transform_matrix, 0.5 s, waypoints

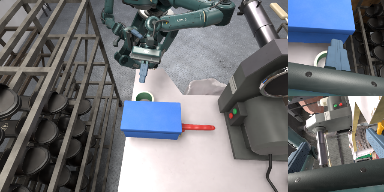R 256 255 102, -1 100 0, 0 0 -100, 110. L 459 505 209, 67 44 -59, 55 -84 0, 0. Camera 710 829 730, -33 -43 -84, -74 67 -4
right matrix: 1.000 0.001 -0.009 0.256 0.009 0.001 1.000 0.255 0.001 -1.000 0.001 0.102; gripper: 0.110
left matrix: 0.496 0.548 0.674 0.459 0.326 -0.836 0.441 0.505 0.805 0.001 -0.593 0.209; gripper: 0.000

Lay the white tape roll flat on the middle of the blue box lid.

right matrix: 1.000 0.008 0.000 0.256 0.000 -0.001 1.000 0.255 0.008 -1.000 -0.001 0.102
left matrix: 0.493 0.557 0.669 0.440 0.325 -0.831 0.452 0.491 0.807 -0.006 -0.590 0.180; gripper: 0.061
